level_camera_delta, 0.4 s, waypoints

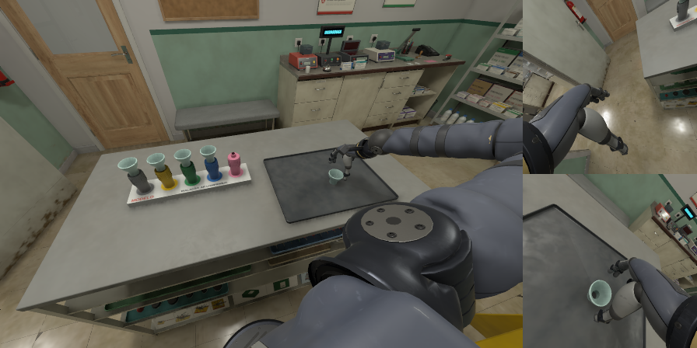R 306 496 532, 0 100 0, -21 0 98, 84, tips 15 -3 125, 24 97 126, 7 96 125, -10 40 66, -22 39 59. L -579 284 -183, 0 100 0, 65 0 -76, 96, tips 15 12 123, 21 -106 124, 4 -106 125, -13 -107 122, -28 -104 102. Base. Head -41 45. Camera 580, 0 70 71, 100 0 0

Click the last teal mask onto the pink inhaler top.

R498522499500500500488t500506500i500494500m500490500r500500500l500500500 L500500500 B500500500
